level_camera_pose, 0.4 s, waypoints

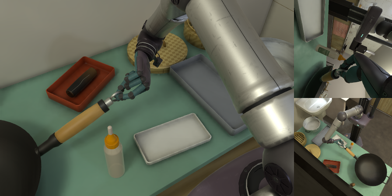R -77 574 534, -81 34 -48, 52 1 -86, 0, tips 14 44 122, 24 50 125, 6 51 125, -10 43 56, -22 42 51. Base. Camera 1620, 0 74 67, 100 -1 0
R481643383419534452552501414000t500500500i500500500m500500500r500500500l500500500 B500500500

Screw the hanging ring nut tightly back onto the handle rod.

R481643383419534452556523421010t500485501i504513499m500512500r500499501l500500502
